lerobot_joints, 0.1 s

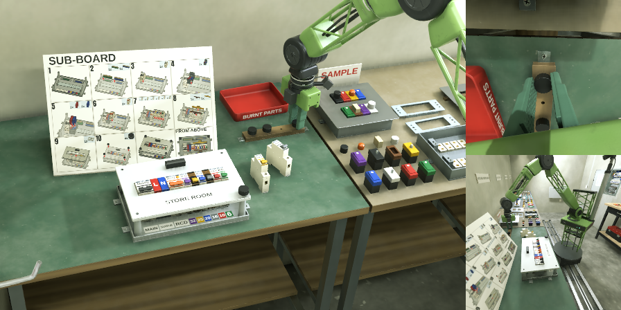R joints 20 43 96 0 42 93, 854 -285 17, 0 0 -100, -92 38 0, 22. Torso joints 566. Base. Camera 176 1213 1165, 40 -68 -61, -84 -54 5
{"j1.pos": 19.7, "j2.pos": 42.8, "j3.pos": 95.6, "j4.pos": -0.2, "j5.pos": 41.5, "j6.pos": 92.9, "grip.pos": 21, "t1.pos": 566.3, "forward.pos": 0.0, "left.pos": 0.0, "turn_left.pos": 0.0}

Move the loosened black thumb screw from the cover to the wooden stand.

{"j1.pos": 19.7, "j2.pos": 42.8, "j3.pos": 95.6, "j4.pos": -0.2, "j5.pos": 41.5, "j6.pos": 92.9, "grip.pos": 31, "t1.pos": 566.2, "forward.pos": 0.0, "left.pos": 0.0, "turn_left.pos": 0.0}
